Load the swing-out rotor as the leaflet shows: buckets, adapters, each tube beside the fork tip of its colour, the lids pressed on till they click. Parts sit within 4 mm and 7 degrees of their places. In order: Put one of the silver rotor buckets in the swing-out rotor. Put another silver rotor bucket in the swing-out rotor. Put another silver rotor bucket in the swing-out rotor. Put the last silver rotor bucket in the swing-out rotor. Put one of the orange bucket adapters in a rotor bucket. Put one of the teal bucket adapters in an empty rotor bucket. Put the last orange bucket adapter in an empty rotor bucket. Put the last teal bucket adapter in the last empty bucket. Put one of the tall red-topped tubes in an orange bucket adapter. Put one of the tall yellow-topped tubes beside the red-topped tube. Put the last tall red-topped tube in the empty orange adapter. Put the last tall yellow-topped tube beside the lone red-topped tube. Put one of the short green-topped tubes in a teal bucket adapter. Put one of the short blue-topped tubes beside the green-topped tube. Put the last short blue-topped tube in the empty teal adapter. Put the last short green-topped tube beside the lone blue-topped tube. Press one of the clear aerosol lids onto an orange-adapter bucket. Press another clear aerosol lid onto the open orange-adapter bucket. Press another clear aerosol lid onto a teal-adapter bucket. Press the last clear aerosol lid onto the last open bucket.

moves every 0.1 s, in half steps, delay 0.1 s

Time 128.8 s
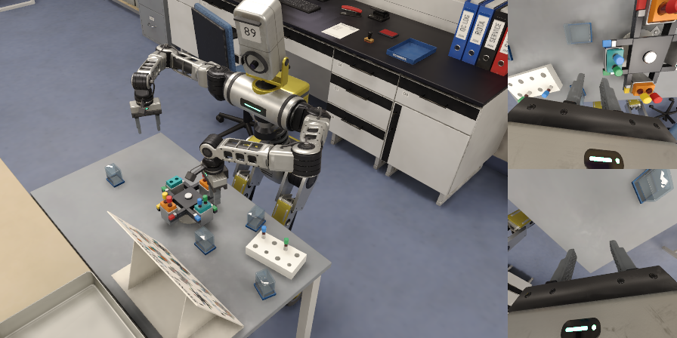C540 R403758619500600500405500470062e413713689 L478761522500600499457500590030e548698498

L598532464502502500500
L596532464
L596532464e604522512
L590528468e596516520
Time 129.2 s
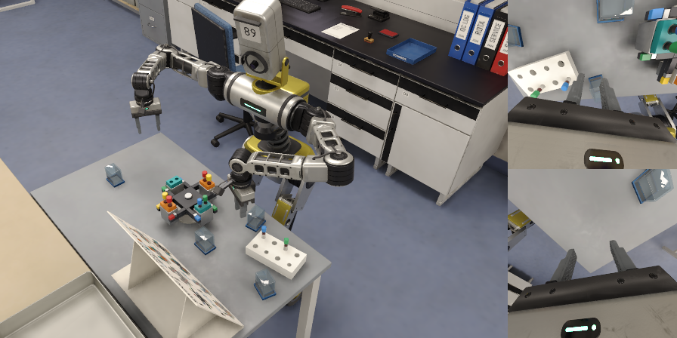C540 R403758619500600500405500470062e413713689 L496768515499600500458499591030e566703497

L572522474
L550516482
L526510490
hold
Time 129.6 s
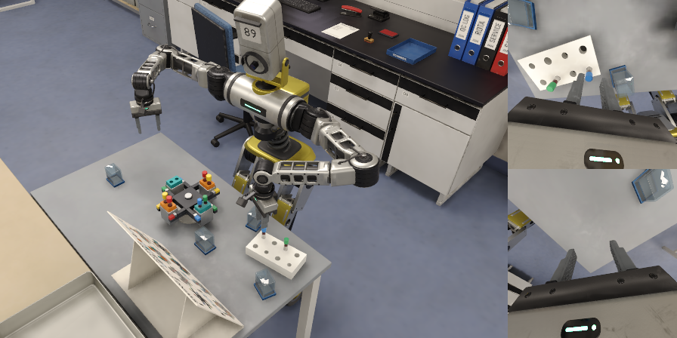C540 R403758619500600500405500470062e413713689 L512773510499600500458499591030e584707501

hold
hold
L500516500
L500534500
